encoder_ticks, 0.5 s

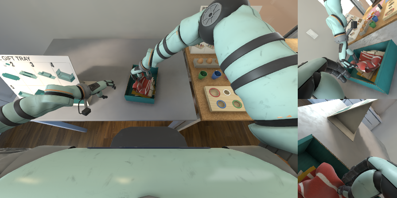R joints 109 12 -135 75 24 14 88, 482 75 882, -1 -3 -100, 24 97 -3, 1, tips 14 33 104, 18 47 105, 3 47 105. L joints 8 76 -26 144 51 -50 47, 343 200 963, 19 -15 -97, -76 60 -24, 47, tips 13 -9 104, 18 -69 105, 3 -69 105. Torso joints 296. Base. Head 0 60. Camera 95 2 1403, 43 0 -90, 0 -100 0
3291,2183,511,2905,2315,2210,3047,1,14,33,104,18,47,105,3,47,105,2142,2918,1749,3689,2627,1483,2585,47,13,-9,104,18,-69,105,3,-69,105,296,0,0,2048,2048,2734

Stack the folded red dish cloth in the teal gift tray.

3287,2181,515,2900,2315,2211,3046,49,13,8,104,18,69,105,4,70,105,2142,2918,1749,3689,2627,1483,2585,47,13,-9,104,18,-69,105,3,-69,105,296,0,0,2048,2048,2734
